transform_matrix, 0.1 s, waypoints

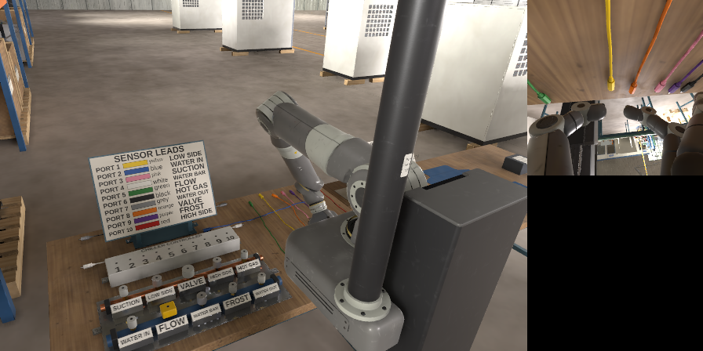R 382 -234 57, -62 -7 -78, -5 -99 13, 25, tips 0 -26 158, 30 125 156, 0 23 160, -30 125 157. Base. Camera -363 541 898, 76 -47 -45, -51 -86 3
matrix: 0.780 -0.050 -0.624 0.382 -0.121 -0.990 -0.071 -0.234 -0.614 0.131 -0.778 0.057; gripper: 0.025; thumb: 0.000 -0.026 0.158; index: 0.030 0.125 0.156; middle: 0.000 0.023 0.160; ring: -0.030 0.125 0.157
base: 0.000 0.000 0.000

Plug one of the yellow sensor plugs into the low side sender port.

matrix: 0.781 -0.049 -0.622 0.381 -0.120 -0.990 -0.072 -0.233 -0.612 0.131 -0.780 0.019; index: 0.030 0.124 0.157
